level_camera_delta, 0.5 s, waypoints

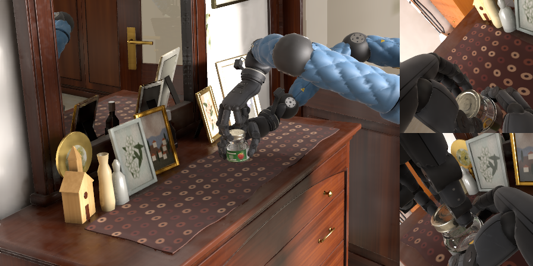R 69 577 1670, -22 46 -86, -96 4 27, 51, tips 16 14 124, 27 81 125, 6 82 125, -14 43 56. L 66 522 1673, 3 100 3, 72 -4 69, 42, tips 17 -19 124, 26 -77 124, 6 -78 124, -14 -42 56. Camera 688, -2 30 95, 100 5 0

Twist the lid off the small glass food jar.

R500499500500500500485t505533492i499483498m500481496r500500500 L500491500500500500485t504468491i499518496m500515496r500500500
